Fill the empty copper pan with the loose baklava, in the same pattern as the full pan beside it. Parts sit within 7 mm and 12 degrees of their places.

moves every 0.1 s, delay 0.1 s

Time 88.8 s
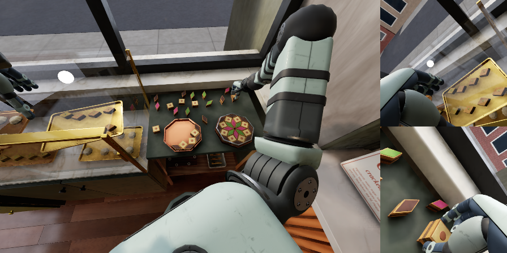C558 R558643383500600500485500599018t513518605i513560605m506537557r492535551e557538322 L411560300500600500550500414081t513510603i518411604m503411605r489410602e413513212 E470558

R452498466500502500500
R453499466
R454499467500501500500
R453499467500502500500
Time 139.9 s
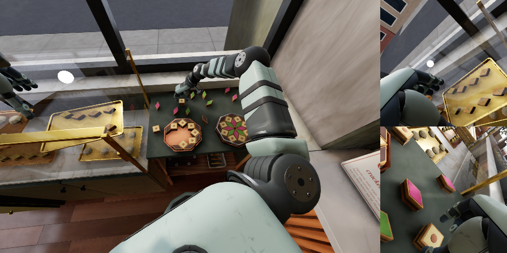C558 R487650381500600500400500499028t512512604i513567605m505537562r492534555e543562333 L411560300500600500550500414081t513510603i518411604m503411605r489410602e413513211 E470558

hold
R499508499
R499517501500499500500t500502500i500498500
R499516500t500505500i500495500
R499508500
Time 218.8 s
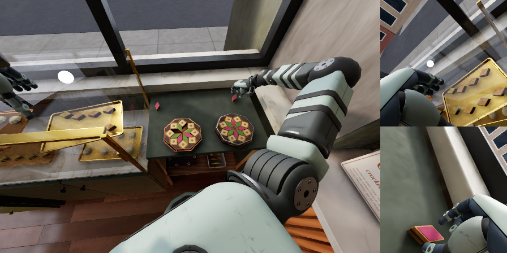C558 R566650392500600500435500576021t513516604i513563606m506536562r492534555e588560317 L411560300500600500550500414081t513510603i518411604m503411605r489410602e413513211 E470558

hold
hold
hold
R499498497
R498497497
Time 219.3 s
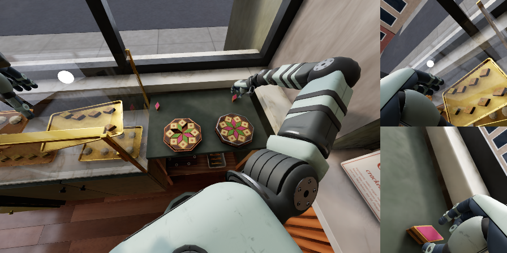C558 R566650392500600500435500576021t513516604i513563606m506536562r492534555e588560317 L411560300500600500550500414081t513510603i518411604m503411605r489410602e413513211 E470558

R498498497
hold
hold
hold
R500505500500499500500
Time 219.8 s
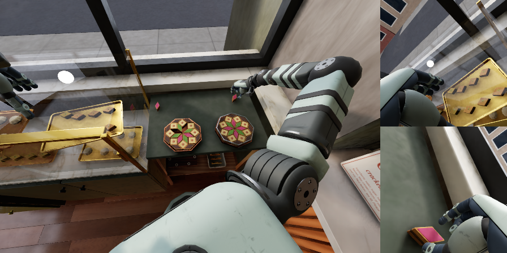C558 R566650392500600500435500576021t513516604i513563606m506536562r492534555e588559317 L411560300500600500550500414081t513510603i518411604m503411605r489410602e413513212 E470558

R500510501500498500500t500502500i500498500
R500510500t500505500i500494500
R500505499
R500501499t500504500i500494500
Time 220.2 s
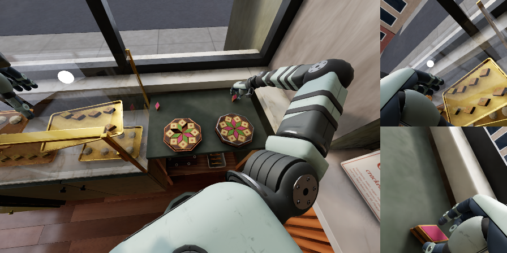C558 R566653393500600500434500575018t513517604i513561606m506536562r492534555e587562319 L411560300500600500550500414081t513510603i518411604m503411605r489410602e413513212 E470558

Rt499504500i500494500
Ri500494500
Rt500499500i500497500
R499498498t501503499i501495498m500500499r500500499
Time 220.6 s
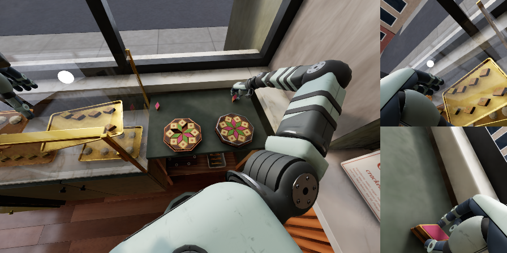C558 R566654393500600500434500575012t512521604i512555606m506536562r492534555e587562319 L411560300500600500550500414081t513510603i518411604m503411605r489410602e413513212 E470558

R499495498t501504499m500500498r500500498
R499490498t501507499i501495499m500500497
R497483497r500500498
R494478494m500500498r500500498e505487493
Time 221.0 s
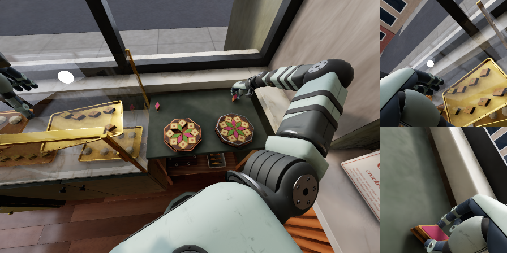C558 R566652393500600500434500575011t513521604i513553605m506536560r492534554e587561318 L411560300500600500550500414081t513510603i518411604m503411605r489410602e413513211 E470558

R488478489500499500500t500505499m500500498
R481482483500498500500
R471487477
R464492472500498500500
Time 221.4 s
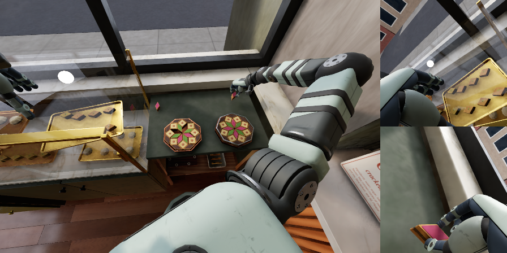C558 R561644389500600500433500574011t513522604i513554606m506536558r492534552e589555315 L411560300500600500550500414081t513510603i518411604m503411605r489410602e412513212 E470558

R460496469
R458498468500498500500
R457499466500498500500
R458499466500498500500e492492502
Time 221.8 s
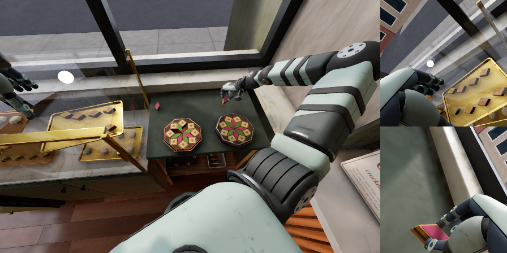C558 R545643377500600500431500573011t513522604i513554606m506536557r492534552e588548313 L411560300500600500550500414081t513510603i518411604m503411605r489410602e413513212 E470558

R458498467500498500500e491494504
R458498467500498500500e486494507
R458499467500498500500e482493509
R457499467500498500500e478493511
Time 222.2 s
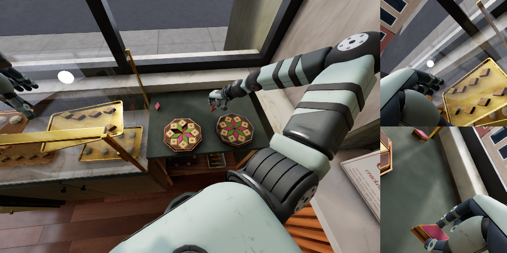C558 R528643363500600500429500571011t513522604i513554606m506536557r492534552e584544314 L411560300500600500550500414081t513510603i518411604m503411605r489410602e413513212 E470558

R457499466500498500500
R458499467500498500500
R458500468500498501500
R461501470501498501500
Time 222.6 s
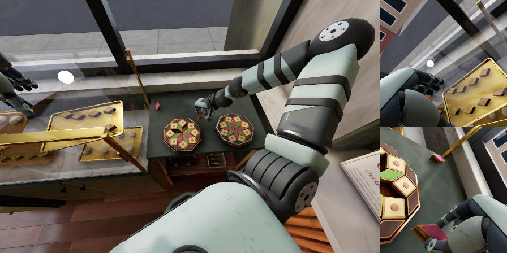C558 R510643350500600500428500569011t513522604i513554606m506536557r492534552e573541319 L411560300500600500550500414081t513510603i518411604m503411605r489410602e413513212 E470558

R467504473
R475505479500498500500
R483505486
R490504492
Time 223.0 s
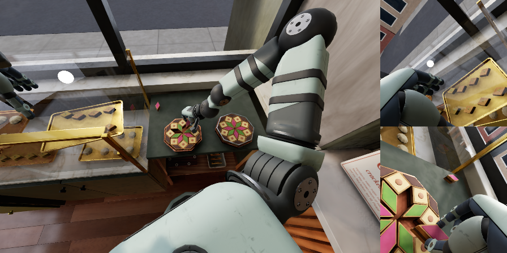C558 R496644339500600500426500567011t513522604i513554606m506536557r492534552e558539323 L411560300500600500550500414081t513510603i518411604m503411605r489410602e413513212 E470558

R496502496
hold
hold
hold
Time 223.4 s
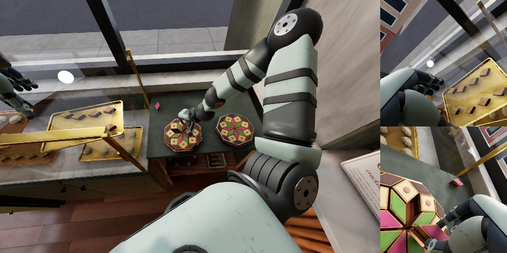C558 R493646337500600500425500567011t513522604i513554606m506536557r492534552e554539324 L411560300500600500550500414081t513510603i518411604m503411605r489410602e413513212 E470558

hold
hold
Rt501505499r500501499
R501500500
hold
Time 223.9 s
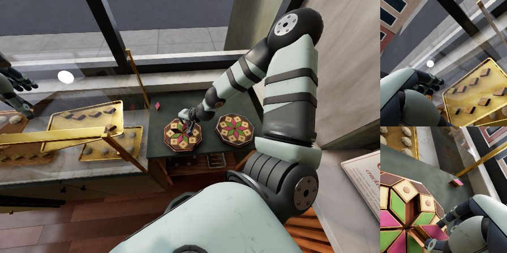C558 R493646337500600500425500567011t513522604i513554606m506536557r492534551e554539324 L411560300500600500550500414081t513510603i518411604m503411605r489410602e413513212 E470558

hold
hold
R500501500499499500500
R500504501499498500500
R500507501499498500500
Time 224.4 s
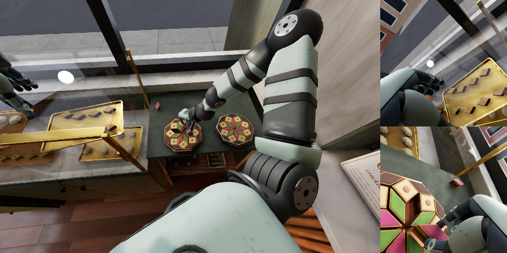C558 R493646337500600499425500566011t513522604i513554606m506536557r492535551e554540325 L411560300500600500550500414081t513510603i518411604m503411605r489410602e413513212 E470558

R500508500
R501507499
R501506499
R500504499
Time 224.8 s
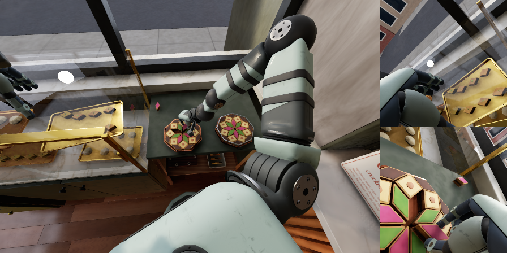C558 R493650337500600498424501565011t513522604i513554606m506536557r492535551e554543326 L411560300500600500550500414081t513510603i518411604m503411605r489410602e413513212 E470558

R500503499t501503500i500496499
Rt500501500i500499500
Rt499500500i500501500
Rt500500499
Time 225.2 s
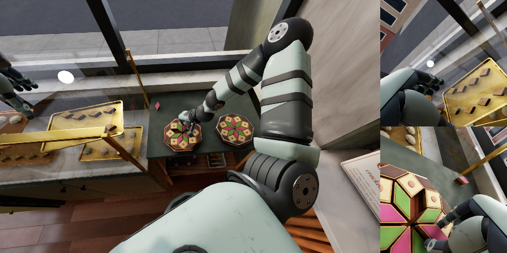C558 R493651338499600498424501565011t513521605i513554606m506536557r492535551e554544327 L411560300500600500550500414081t513510603i518411604m503411605r489410602e413513212 E470558

Rt500499500i500502500
Ri500502500
Rt500497500i500504500
Rt500496500i500508500m500500502r500500501
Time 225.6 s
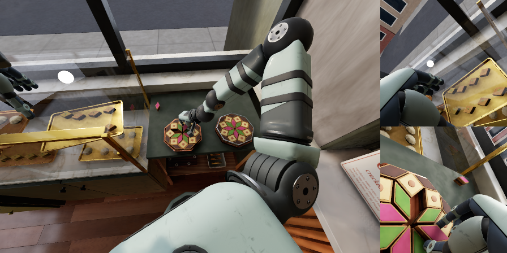C558 R493651338499600498424501565013t513519605i513554606m506536557r492535551e554544327 L411560300500600500550500414081t513510603i518411604m503411605r489410602e413513212 E470558

Ri500509500r500499503
Rt500498500m500500504r500499504
Rt500501500i499506500
Rt500502500
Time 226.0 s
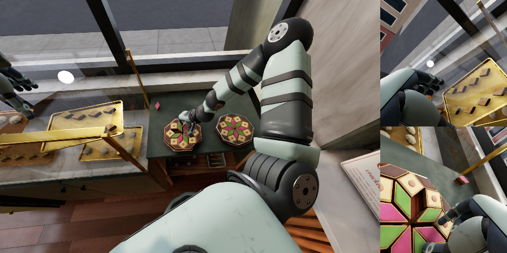C558 R493651338500600498424501565020t513516605i513562605m506536560r492534554e554544327 L411560300500600500550500414081t513510603i518411604m503411605r489410602e413513212 E470558

Ri499502500m500500501
Rr500500501
Rt500502500i500499500
R500499499
R500494499t499502500i500498500
R499489500t499498500i500501500
R495486504500499500500i500501500
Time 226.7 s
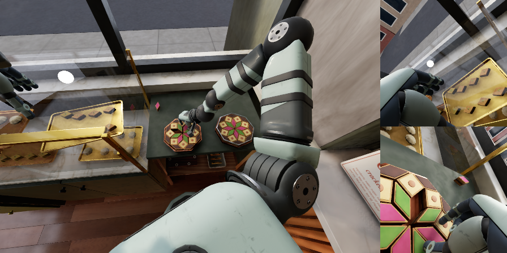C558 R493650337500600498424501565018t513519605i512563605m506536562r492534556e554543326 L411560300500600500550500414081t513510603i518411604m503411605r489410602e413513212 E470558

R488486510500498500500t500497500i500501500
R479491518500495500500i500499500
R471496525501493500500e483506505
R466499531501492500500e477511507
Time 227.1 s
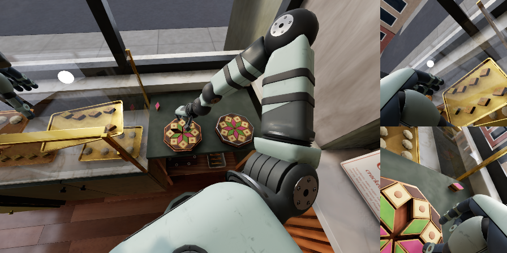C558 R488645342500600498422501562021t512516605i512563605m506536562r492534556e551540325 L411560300500600500550500414081t513510603i518411604m503411605r489410602e413513212 E470558

R463499534500492500500
R461499535500491500500
R461501534501491501500
R462503533501492501500
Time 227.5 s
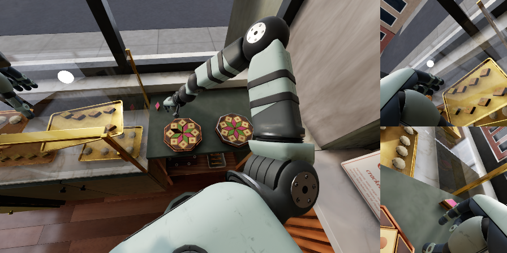C558 R473645356500600498414501552021t512516605i512562605m506536562r492534556e540545327 L411560300500600500550500414081t513510603i518411604m503411605r489410602e413513212 E470558

R465505531501492500500
R470506527501491500500
R477506521501492501500
R485505514501494501500
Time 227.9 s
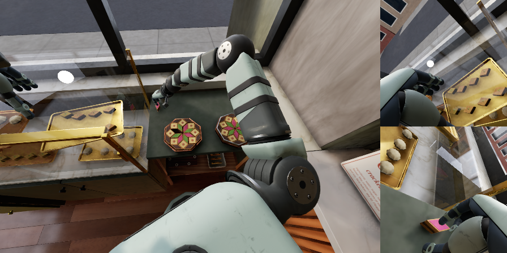C558 R458648369500600499408501540021t512516605i512562605m506536562r492534556e527554329 L411560300500600500550500414081t513510603i518411604m503411605r489410602e413513211 E470558

R492504508501495500500
hold
hold
hold
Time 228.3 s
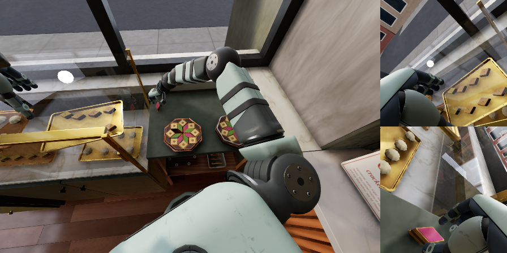C558 R453650373500600500406500533021t512516605i512562605m506536562r492534556e523560329 L411560299500600500550500414081t513510603i518411604m503411605r489410602e413513211 E470558

hold
R499501501
R498503503500499500500
R499507502
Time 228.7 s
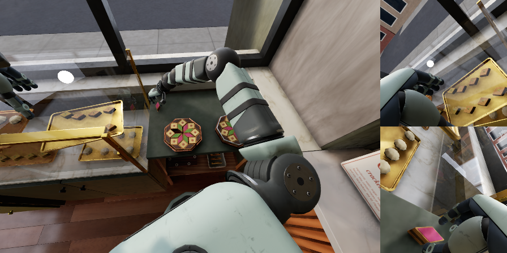C558 R453650374500600500406500533021t512516605i512562605m506536562r492534556e522561329 L411560300500600500550500414081t513510603i518411604m503411605r489410602e413513211 E470558

R500509500t500502500i500498500
R501508498t500506500i500495500
R501505498
Rt500505500i500495500
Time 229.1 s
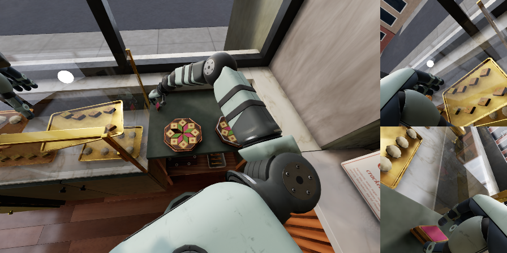C558 R453654374500600500405500532016t512519605i512560605m506536562r492534556e521564330 L411560300500600500550500414081t513510603i518411604m503411605r489410602e413513211 E470558

Rt500505500i500495500
Rt500504500i500495500
Rt500501500i500499500
Rt501504499i501496499m500500499r500500499
R501495499m500500498r500500498
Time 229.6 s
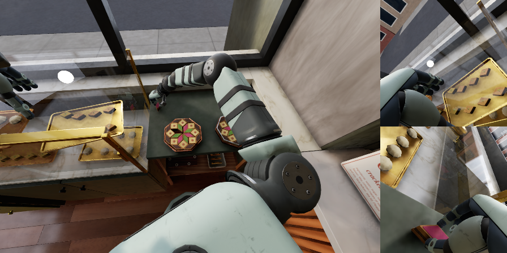C558 R452654374500600500405500532011t513523605i512556606m506536562r492534556e521564330 L411560300500600500550500414081t513510603i518411604m503411605r489410602e413513211 E470558

R501490499t501506499i501494499m500500497r500500497
R502484498500498500500t500506499
R503480495500495500500m500500498r500500498
R506478491500490500500r500501498
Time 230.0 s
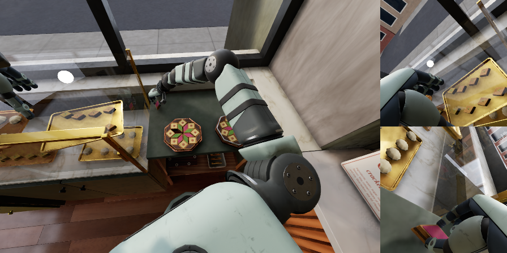C558 R453650374500600500405500530010t513524605i513555606m506536559r492534553e522562329 L411560300500600500550500414081t513510603i518411604m503411605r489410602e414513211 E470558

R509481486500485500500
R514487480500483500500
R518492475500482500500
R519495473500481500500
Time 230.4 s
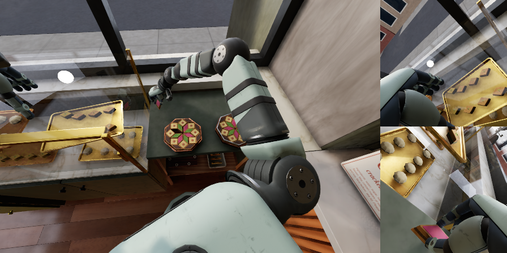C558 R457643368500600500400500510010t513524605i513555606m506536558r492535551e526555329 L411560300500600500550500414081t513510603i518411604m503411605r489410602e413513211 E470558

R520498471500481500500e516492501
R520499470500482500500
R521500470499482500500
R521500471499481499500
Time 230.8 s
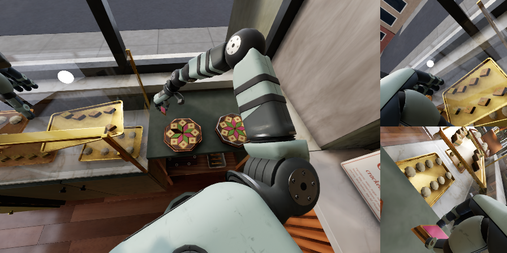C558 R465642356499600501401500483010t513524605i513555606m506536558r492535551e533550329 L411560300500600500550500414081t513510603i518411604m503411605r489410602e413513211 E470558

R520500471500481499500
R520500471500481500500
R520500471500482500500
R520501471500482500500
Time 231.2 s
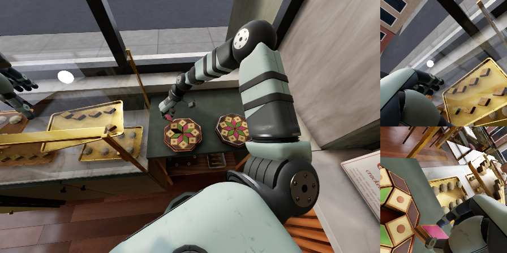C558 R474643344500600500410500457010t513524605i513555606m506536558r492535551e537545327 L411560300500600500550500414081t513510603i518411604m503411605r489410602e413513212 E470558

R519502472500481499500
R516505477500481499500
R512506482500482500500
R508506488499485500500
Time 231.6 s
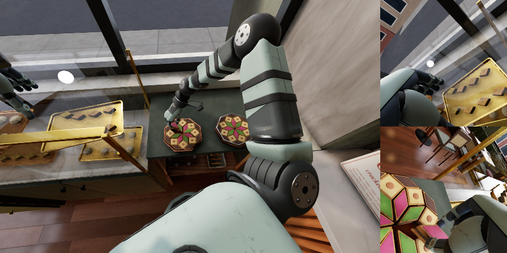C558 R481644334500600501425500434010t513524605i513555606m506536558r492535551e536542326 L411560300500600500550500414081t513510603i518411604m503411605r489410602e413513212 E470558

R505504493499490500500
R502502496500495499500
hold
hold
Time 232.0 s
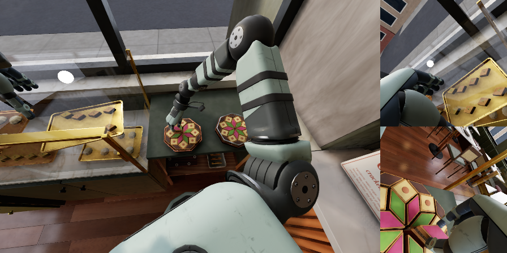C558 R483646332500600500434500425010t513524605i513555606m506536558r492535551e534543326 L411560300500600500550500414081t513510603i518411604m503411605r489410602e413513211 E470558

R501499499
hold
R500502500499500501500
R500504500
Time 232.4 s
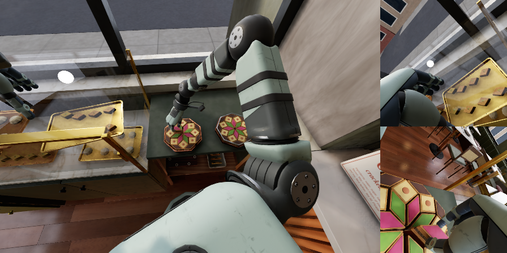C558 R483646332500600500434500425010t513524605i513555606m506536558r492535551e533543326 L411560300500600500550500414081t513510603i518411604m503411605r489410602e413513212 E470558

R500506500
R500507499
R500507499
R500506499
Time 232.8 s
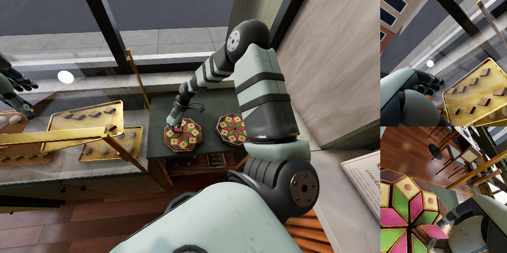C558 R483649332499600499434499425010t513524605i513555606m506536558r492535551e533545327 L411560300500600500550500414081t513510603i518411604m503411605r489410602e413513211 E470558

R500505499
R500503499t500504499i500496499m500500499
R500501499t500501500i500498500m500500499
Rt500499500i500501500m500500501
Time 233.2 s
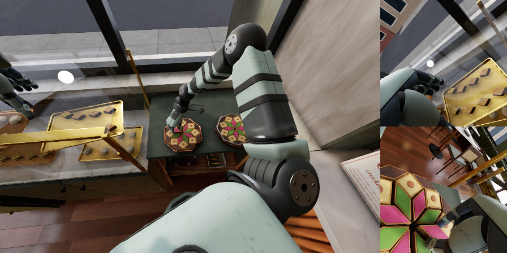C558 R483651332499600499434499425010t513524605i513556606m506536558r492535551e532547327 L411560300500600500550500414081t513510603i518411604m503411605r489410602e413513212 E470558

Rm500500501
Rt500499500i500501500
Rt500499500i500502500
Rt500497500i500504500
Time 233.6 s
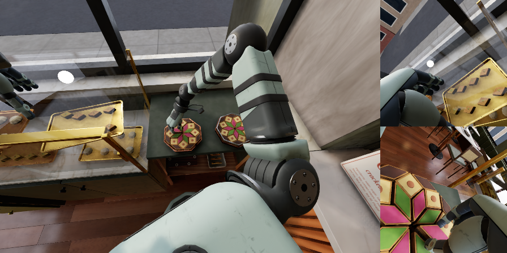C558 R483651332499600499434499425012t513522605i513556606m506536558r492535551e532547328 L411560300500600500550500414081t513510603i518411604m503411605r489410602e413513212 E470558

Rt500494500i500506500m500500501r500500501
Rt500494499m500500502r500499503
Ri500504499m499500503
Rt500499499r500499503
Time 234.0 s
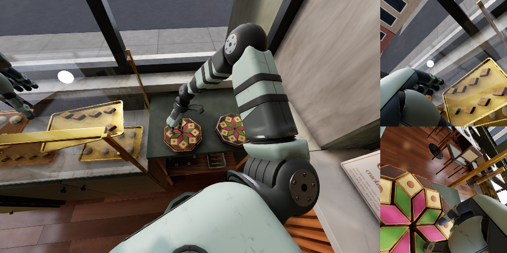C558 R483651332499600499434499425019t512517605i513561606m506536560r492534553e532547328 L411560300500600500550500414081t513510603i518411604m503411605r489410602e413513212 E470558

Rt500501500
Rt500502500i500498500m500500501
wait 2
R501494499
R501488499t500497500i500503500
